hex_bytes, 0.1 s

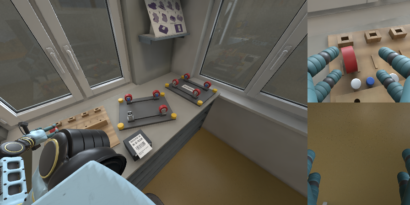R 328 693 -231, 0 100 1, 57 -1 82, 112, tips 19 -66 131, 19 66 131, -19 66 131, -19 -66 131. L -592 492 334, -30 51 81, 93 -2 36, 51, tips 18 34 131, 19 -34 131, -19 -33 131, -19 34 131. Base. Head 44 41. Camera 1266, 0 65 76, 100 0 0

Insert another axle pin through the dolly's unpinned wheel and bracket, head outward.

8008008008008008000008008008008008008008008008008008008007F97F47F8800800800BC28007D880380082B80380081A8008007DA800800800800800800
